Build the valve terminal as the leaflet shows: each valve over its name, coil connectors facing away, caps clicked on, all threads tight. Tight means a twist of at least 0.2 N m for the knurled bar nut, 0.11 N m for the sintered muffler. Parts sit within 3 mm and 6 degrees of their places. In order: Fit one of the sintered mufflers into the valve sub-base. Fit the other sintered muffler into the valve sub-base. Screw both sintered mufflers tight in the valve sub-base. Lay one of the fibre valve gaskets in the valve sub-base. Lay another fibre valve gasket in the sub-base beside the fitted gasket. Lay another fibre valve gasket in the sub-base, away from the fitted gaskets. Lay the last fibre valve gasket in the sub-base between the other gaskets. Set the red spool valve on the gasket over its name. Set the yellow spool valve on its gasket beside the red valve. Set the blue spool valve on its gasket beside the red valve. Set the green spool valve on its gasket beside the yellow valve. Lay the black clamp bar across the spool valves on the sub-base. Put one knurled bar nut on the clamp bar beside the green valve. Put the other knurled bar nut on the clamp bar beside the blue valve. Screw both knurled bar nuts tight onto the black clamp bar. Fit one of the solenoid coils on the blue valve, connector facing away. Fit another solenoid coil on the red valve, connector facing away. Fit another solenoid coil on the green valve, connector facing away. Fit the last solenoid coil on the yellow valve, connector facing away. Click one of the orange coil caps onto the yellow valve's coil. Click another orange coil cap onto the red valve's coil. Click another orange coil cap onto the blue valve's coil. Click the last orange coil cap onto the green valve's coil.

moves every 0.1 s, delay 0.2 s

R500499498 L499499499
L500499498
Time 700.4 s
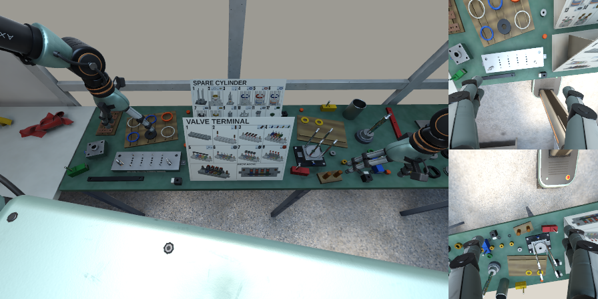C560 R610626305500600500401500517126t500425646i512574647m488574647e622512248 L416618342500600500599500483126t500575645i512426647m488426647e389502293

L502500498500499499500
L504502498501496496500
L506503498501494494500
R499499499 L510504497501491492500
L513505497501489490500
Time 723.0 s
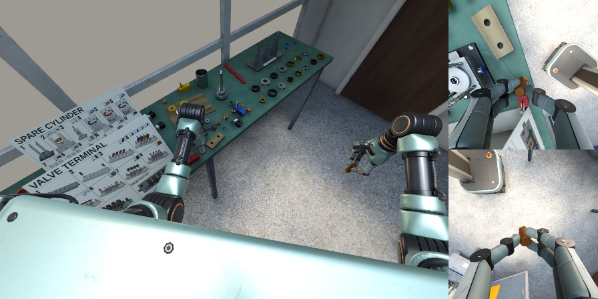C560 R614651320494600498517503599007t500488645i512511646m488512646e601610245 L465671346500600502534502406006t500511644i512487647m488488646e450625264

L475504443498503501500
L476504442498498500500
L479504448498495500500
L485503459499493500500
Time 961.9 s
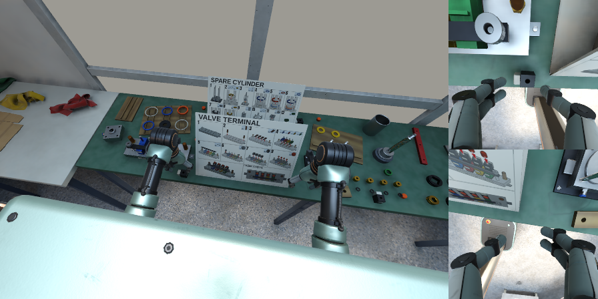C560 R568665307500600500600500507056t500463645i512536646m488536647e556628231 L446679330500600499598500483056t500537645i512464647m488464647e432628252

L502508499
L503518500500501500500
L502522499
L500521500501501500500t500496500i500504500m500504500
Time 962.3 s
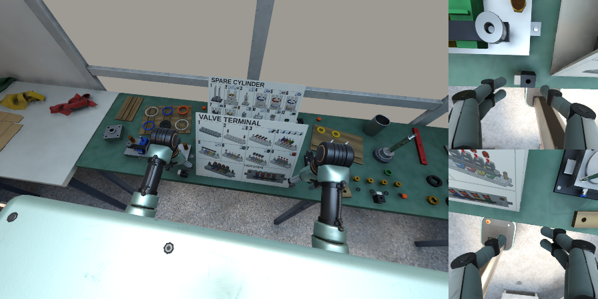C560 R568665307500600500600500507056t500463645i512536646m488536647e556628232 L446682330500600499598500483056t500537645i512464647m488464647e433628252

L499514499t500488500i500512500m500512500
L499506499i500512500m500512500
L500501499t500489500i500511500m500512500
Lt500498499i500501499m500500499
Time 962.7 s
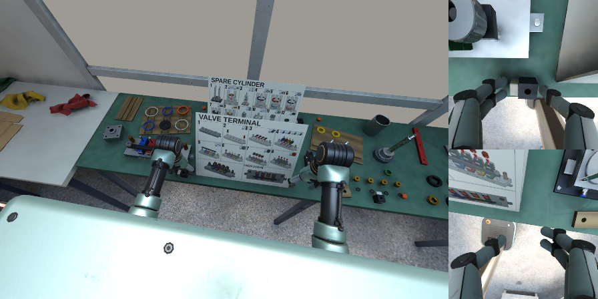C560 R568665307500600500600500507056t500463645i512536646m488536647e556628231 L447689330500600500598500481043t500530645i512471647m488470647e433628252

Lt500493497i500504498m500504498
Lt500487495i500509497m500508497
hold
Lt500486496i500512497m500511497
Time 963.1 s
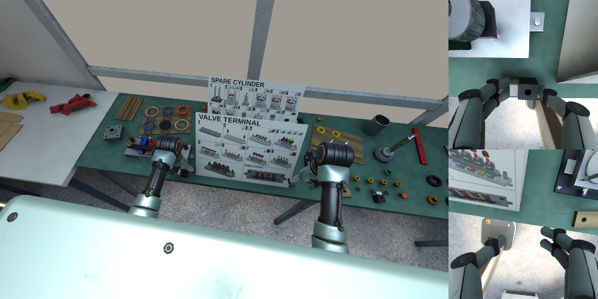C560 R568665307500600500600500507056t500463645i512536646m488536647e556628232 L447690330500600500598500481040t500529645i512472646m488472646e433628252

L498492500500501500500t500487497
L495478502500504500500
L488464507500512500500
L478455513500522500500
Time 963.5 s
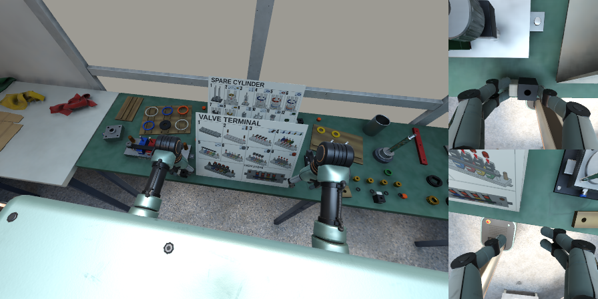C560 R568665307500600500600500507056t500463645i512536646m488536647e556628232 L446688331500600500598500480039t500528645i512472646m488472646e432628252

L469452518500529500500
L465454520500532500500
L462460524500535500500
L460471529499537500500
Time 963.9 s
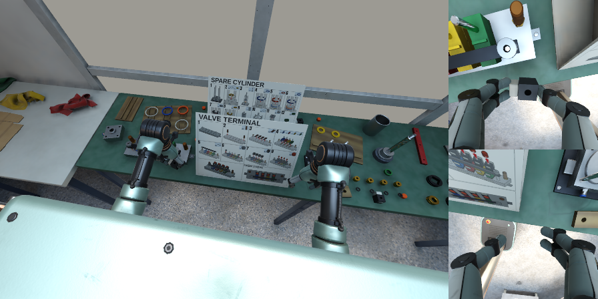C560 R568665307500600500600500507056t500463645i512536646m488536647e556628232 L436669337500600500585500448039t500528645i512472646m488472646e417625262

L457482534499539500500
L456492537500540500500
L456498539501541500500
L456502539501540500500
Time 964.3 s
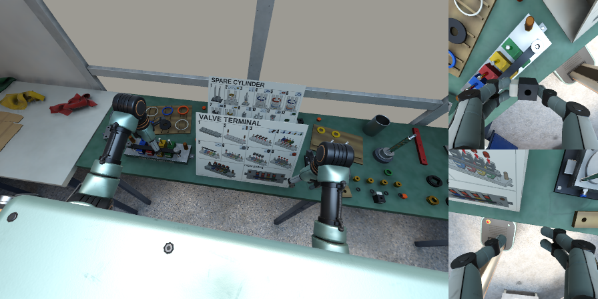C560 R569665307500600500600500507056t500463645i512536646m488536647e556628231 L418658351500600499544499410039t500528645i512472646m488472646e404615276

L463506533500533500500
L472510525501524501500
L484510515501514501500
L494505505
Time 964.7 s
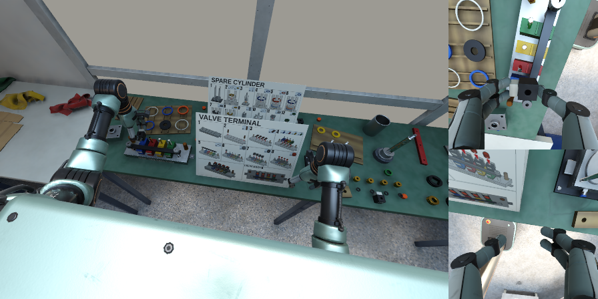C560 R569665307500600500600500507056t500463645i512536646m488536647e556628231 L401660366501600499493499400039t500528645i512472646m488472646e402607288

hold
hold
hold
hold
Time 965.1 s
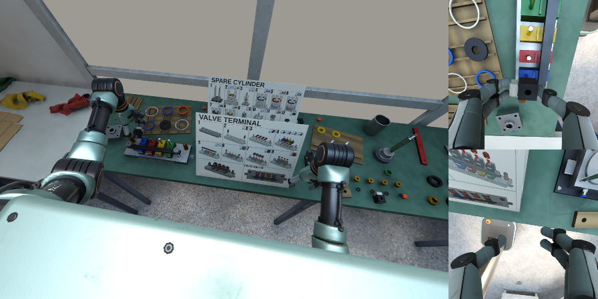C560 R569665307500600500600500507056t500463645i512536646m488536647e556628231 L398663369500600500485500401039t500528645i512472646m488472646e403606290

hold
L501499499
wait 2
L501500499500500499500
L501502499
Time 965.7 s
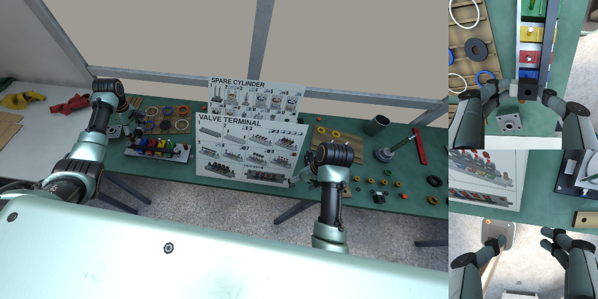C560 R569665307500600500600500507056t500463645i512536646m488536647e556628231 L398663369500600500485500401039t500528645i512472646m488472646e403607290

L500502498500500499500
L501503498
L501510499
L501518500
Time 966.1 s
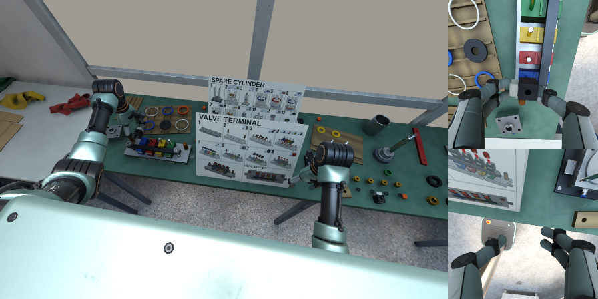C560 R569665307500600500600500507056t500463645i512536646m488536647e556628231 L398664369501600500485500401039t500528645i512472646m488472646e403607290

L500522500
L501521499
L501512498
hold
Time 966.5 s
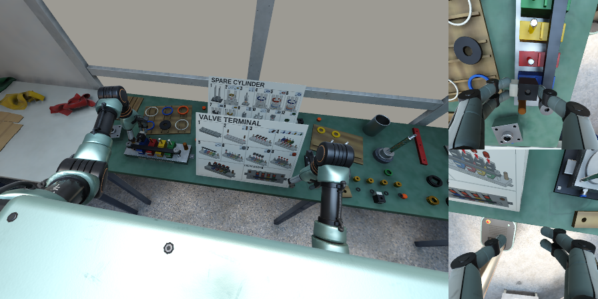C560 R569665307500600500600500507056t500463645i512536646m488536647e556628231 L398674369501600499485499401039t500528645i512472646m488472646e406607291

L500500498
L500500499
hold
R503500499500499500500t500502500i500497500m500498500 Lt500489497i500508498m500507499
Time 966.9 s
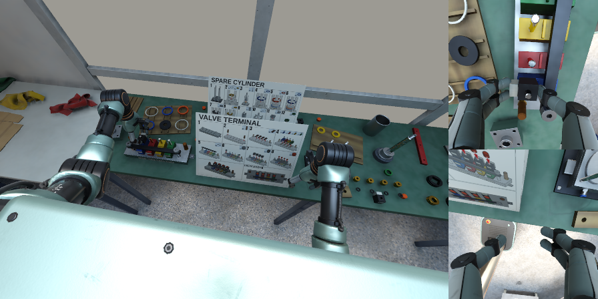C560 R568665307500600500600500507056t500463645i512536646m488536647e556628231 L398675370501600500485500401039t500528645i512473646m488472646e406607291

R515501498501494500500t500506499i500495500m500495499 L500499499t500496500i500503500m500502500
R529504498502487500500t500502500i500498500m500498500 L500498499t500501500i500499500m500499500
R544507497502480500500t500508499i500494500m500494499 Lt500502500i500498500m500498500
R555508496503476499500t500499500i500500501m500501500 L501496499t500503500i500497500m500497500
R559508495503475499500i500501500m500501500 L501484498t500504500i500496500m500496500
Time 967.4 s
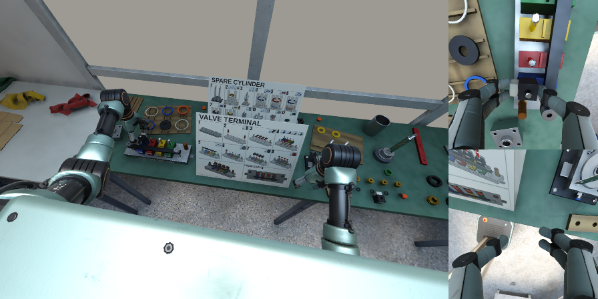C560 R577667307500600502598499521049t500467645i512533646m488533646e572626228 L398674370501600500485500401042t500530645i512471646m488471646e406607291

R560508495503474499500 L501470498t500505500i500495500m500496500
R560508495503473498500t500498501 L500464498m500496500
R558508495503474498500 L500468499
R559508496503474498500 L499480499
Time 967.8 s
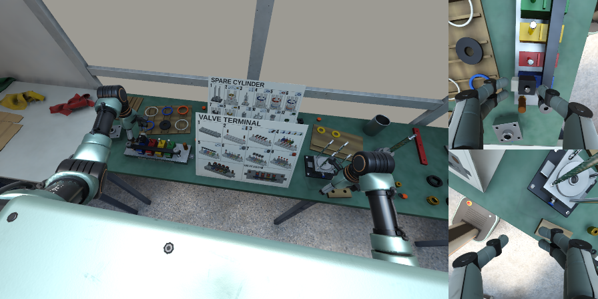C560 R602670305500600506583497556049t500466645i512533646m488533646e596616222 L398666369501600500485500401050t500534645i512467646m488467646e403607290

R559508496503474497500
R560508496504474497500
R559508496504474497500
R557507496503474496500
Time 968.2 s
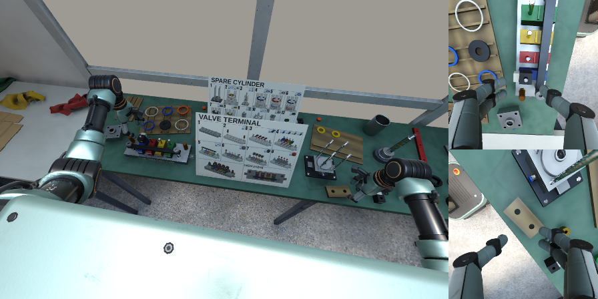C560 R628674304501600510556491583051t500466646i512533646m488533646e610605221 L398659369501600500485500401053t500536645i512466646m488465646e402606290

R556507495503475495500
R546506496502479496500
R534505497501484497500
R517502498501491498500
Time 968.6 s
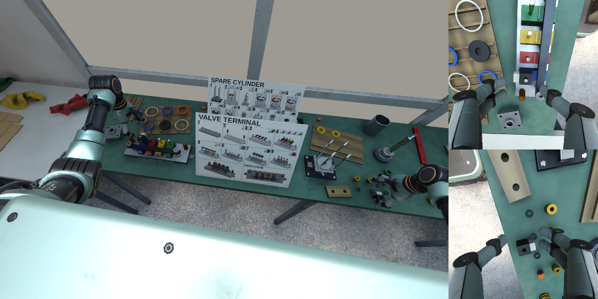C560 R653678302501599515522485596051t500466646i512533646m488533646e614600227 L398659369501600500485500401053t500536645i512466646m488465646e401606290

R505500498
L499499499
hold
hold
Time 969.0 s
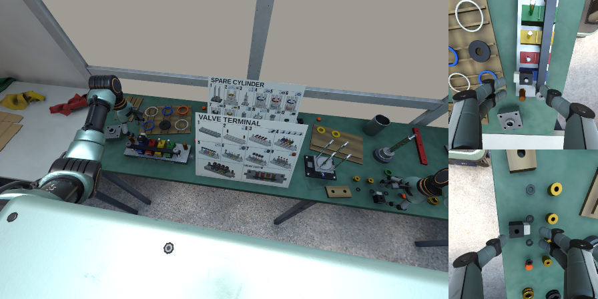C560 R659679302501599516511484598051t500466646i512533646m488533646e614600229 L398660369501600500485500401053t500536645i512466646m488465646e401606290

hold
R499499500
R498499501 L499499499
hold
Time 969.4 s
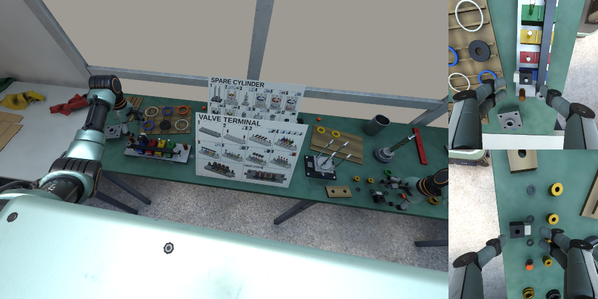C560 R659679302501599516511484598051t500466646i512533646m488533646e614600229 L398659369501600500485500401053t500536645i512466646m488465646e402606290

hold
L499499499
hold
R501504499496501500500t500497500i500503500m500503500
R503512499489502501500
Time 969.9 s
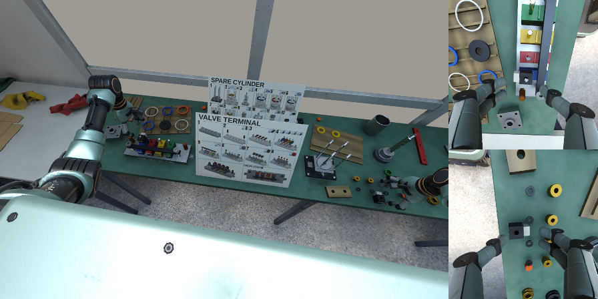C560 R659679302501599516511484598051t500466646i512533646m488533646e614600230 L397659369501600500485500401053t500536645i512466646m488465646e401606290

R501518500488503501500
R499522501491502501500
R499520500495501500500t500509499i500491500m500491500
R499511499t500512499i500488500m500488500
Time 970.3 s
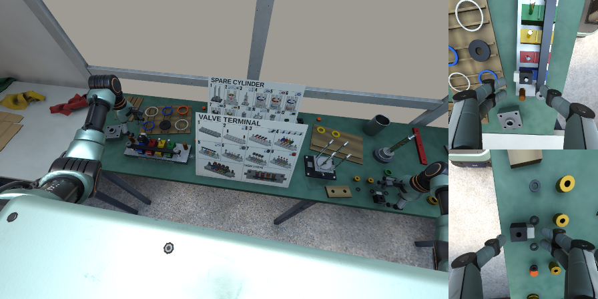C560 R660687302500600502514498599056t500463646i512536646m488536646e610602245 L397659369501600500485500401053t500536645i512466646m488465646e402606290

Rt500512500i500488500m500488500
Rt500499500i500499500m500501500
R498500497t500503499i500497499m500498499
Rt500509497i500492498m500493498
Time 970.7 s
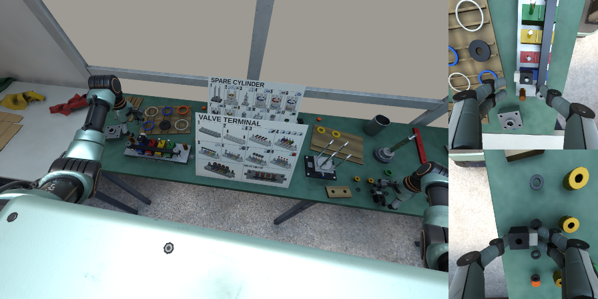C560 R660690302500600500515500599041t500471646i512530647m488529647e608602248 L397659369501600500485500401053t500536645i512466646m488465646e401606290

Rt500512496i500488497m500490497
Rt500510497
Rt500511497i500487497m500487497
R495492497
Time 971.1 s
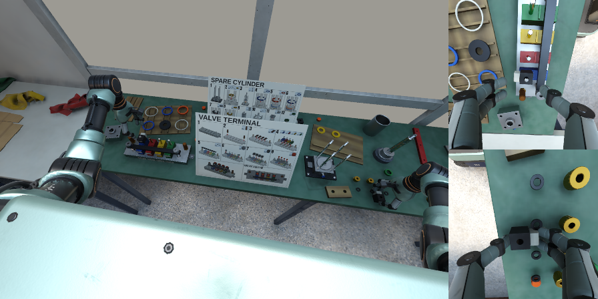C560 R660690302500600500515500599039t500474644i512530646m488529646e608602248 L397659369501600499485500401053t500536645i512466646m488465646e401606290

R490481495500502500500
R480475492500505500500m500487497
R466476490500508501500
R460479489500510501500
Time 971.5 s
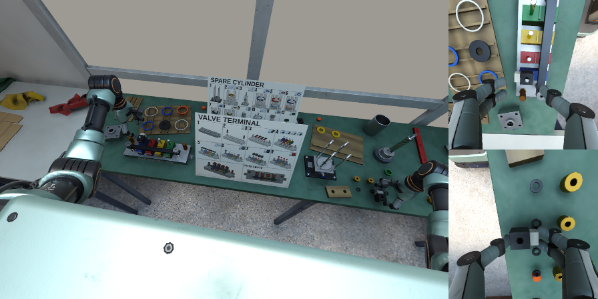C560 R656684301501600500518500598038t500473645i512529646m488528646e609603239 L397659369501600500485500401053t500536645i512466646m488465646e401606290

R454480487500512501500
R448478486500513500500
R445477485500514501500
R444476484500515501500
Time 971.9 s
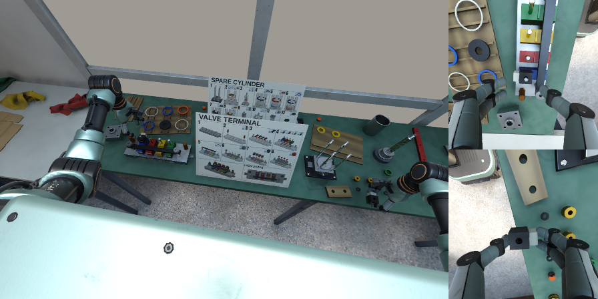C560 R637676296501600500535500594038t500472645i512528646m488528646e612603222 L397659370501600499485500401053t500536645i512466646m488465646e402606290

R444476484500515501500
R443476484500515501500
R444476484500515501500
R444475484500516501500
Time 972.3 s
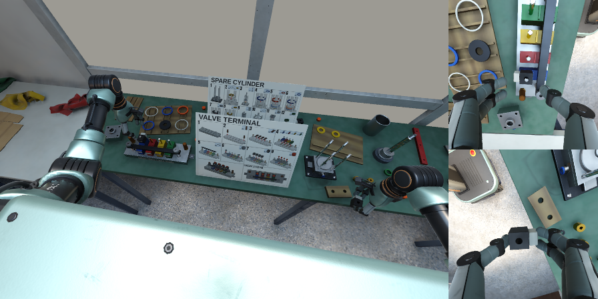C560 R613666290501600500554499584038t500472645i512528646m488528646e613599211 L397659370501600500485500401053t500536645i512466646m488465646e402606290

R444476485500515501500
R446477485500515500500
R453480486500513500500
R463484489500510501500
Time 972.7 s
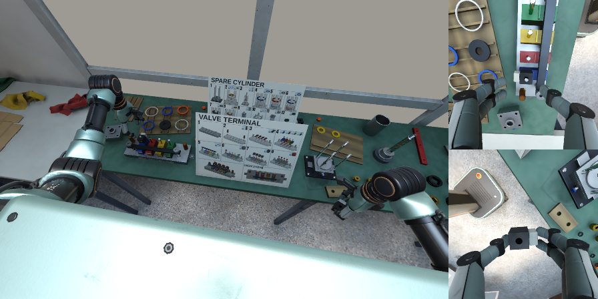C560 R589656284501600501572499570038t500472645i512528646m488528646e605606206 L397659370501600500485500401053t500536645i512466646m488465646e402606290

R478490494499506501500
R492495497
R500499499
hold
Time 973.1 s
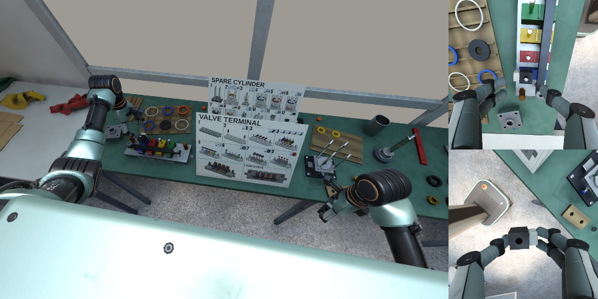C560 R579651281500600500579500562038t500472645i512528646m488528646e593615206 L398660370501600500485500401053t500536645i512466646m488465646e402606291

hold
B500502504
B501505513
B502509525
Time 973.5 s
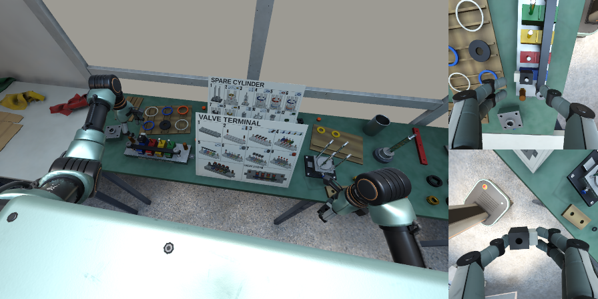C560 R579652281500600500578500562038t500472645i512528646m488528646e593615206 L397659370501600500485500401053t500536645i512466646m488465646e401606290

B502513537
B502518547
B502521557
B503523564
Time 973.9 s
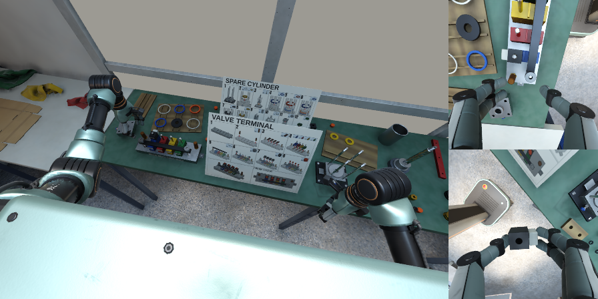C560 R579652281500600500578500562038t500472645i512528646m488528646e592615206 L397659370501600500485500401053t500536645i512466646m488465646e401606290

B503525571
B503527575
B502529578
B502528577
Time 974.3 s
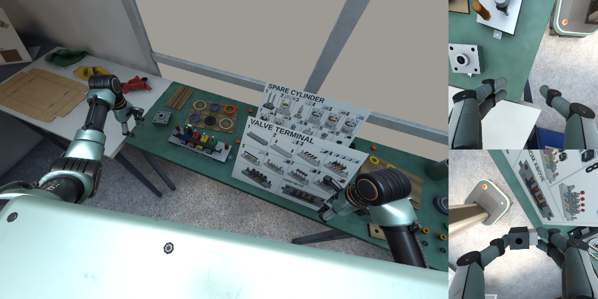C560 R579652281500600500578500562038t500472645i512528646m488528646e593615206 L397659369501600499485500401053t500536645i512466646m488465646e401606290

B502528578
B503527575
B503525569
B502523563
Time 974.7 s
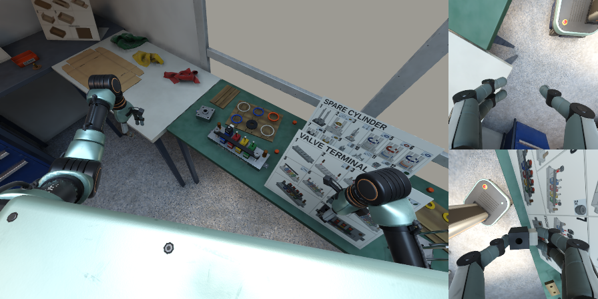C560 R579652281500600500578500562038t500472645i512528646m488528646e593615205 L398660369501600500485500401053t500536645i512466646m488465646e402606290

B502519554
Rt500513496i500490498 B502516545
B502512534
B501509524
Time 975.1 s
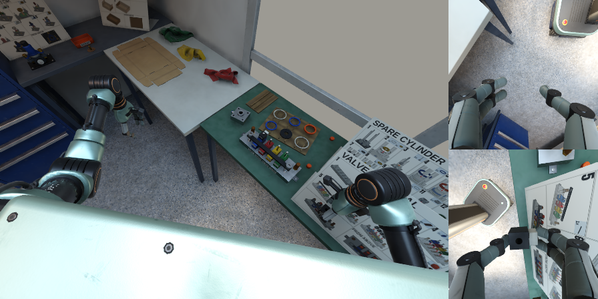C560 R579651281500600500578500562038t500472645i512528646m488528646e594615205 L398660369502600500485500401053t500536645i512466646m488465646e403606290

B500504512
hold
hold
hold
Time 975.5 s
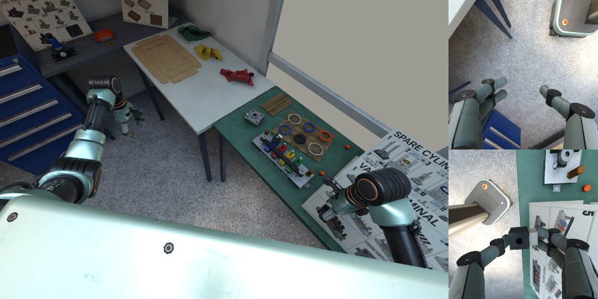C560 R579651281500600500578500562038t500472645i512528646m488528646e594615206 L398660369502600500485500401053t500536645i512466646m488465646e403606290

hold
hold
R499505512501505500500
R499512527502508501500
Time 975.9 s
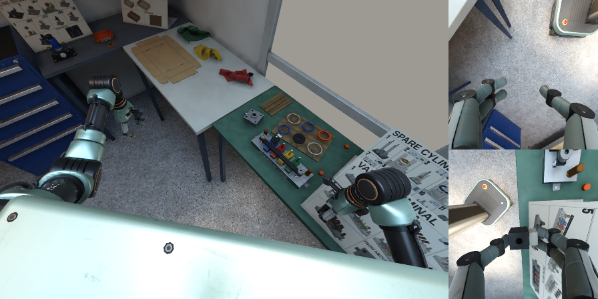C560 R579652281500600500578500562038t500472645i512528646m488528646e593615206 L397659370501600500485500401053t500536645i512466646m488465646e402606290

R497514542502504501500
R494512553502498500500
R491509557502496500500
R489507558502496500500
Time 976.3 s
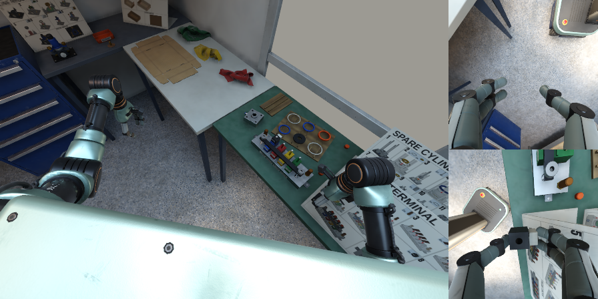C560 R578657298499600502581500558038t500472645i512528646m488528646e576625222 L398659370501600500485500401053t500536645i512466646m488465646e402606291

R488505558
R487503557
R487503558
R488504557
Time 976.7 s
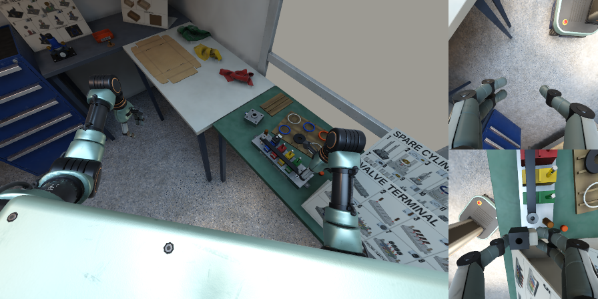C560 R573660323498600503579500561038t500472645i512528646m488528646e562625246 L398660369501600500485500401053t500536645i512466646m488465646e402606290

R488504558502500500500
R488504555
R490503545
R493501533
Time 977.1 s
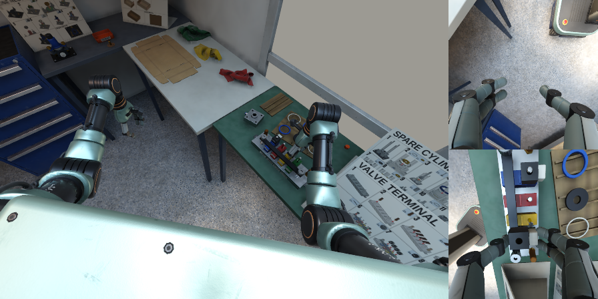C560 R567663348498600503579499561038t500472645i512528646m488528646e556616268 L398660369501600500485500401053t500536645i512466646m488465646e402606290

R497500517501500500500
hold
R501499498
hold
